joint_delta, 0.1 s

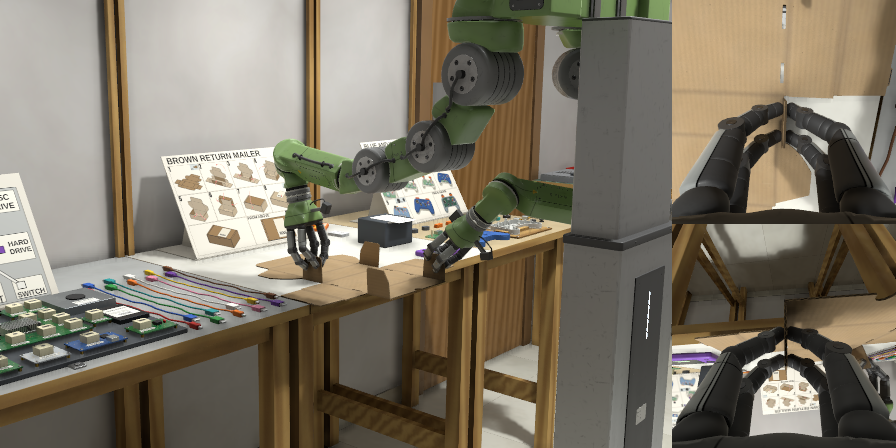R joints -35 -48 27 121 135 74 110, 381 -96 44, 69 5 -72, 0 100 6, 0, tips 18 -4 146, 18 9 146, -18 9 146, -18 -5 146. L joints -7 36 22 39 128 142 43, 582 122 47, -24 -3 -97, -2 100 -3, 0, tips 18 8 147, 18 -8 147, -18 -9 147, -18 7 147. Torso joints 706. Base. Camera -755 1527 500, 66 -73 -18, -74 -67 0

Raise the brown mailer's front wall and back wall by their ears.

R500500500500500500500501t500532478i500457467m500460469r500540467 Lt500470481i500542470m500541470r500463472 B500500500
